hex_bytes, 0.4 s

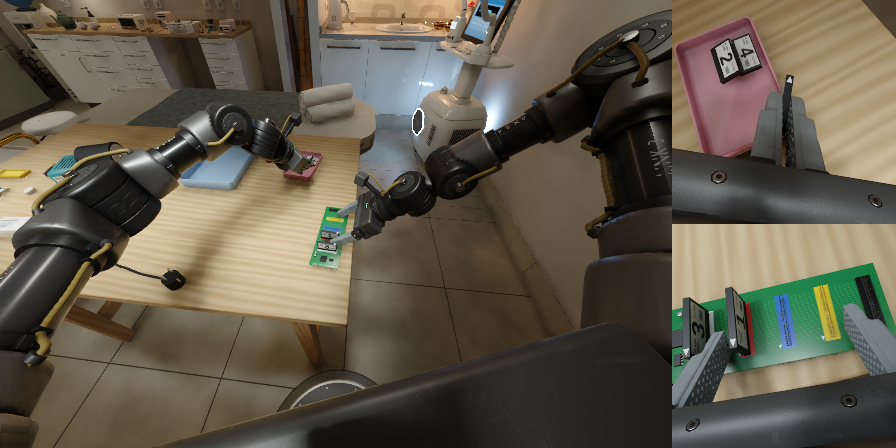R 9 452 382, -73 67 14, 19 0 98, 92. L -91 402 600, 37 70 61, 68 25 -69, 5. Base. Camera 1334, 0 76 65, 100 0 0

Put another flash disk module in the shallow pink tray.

8008008008008008002AD86F559999B1674C63BFFA800800800
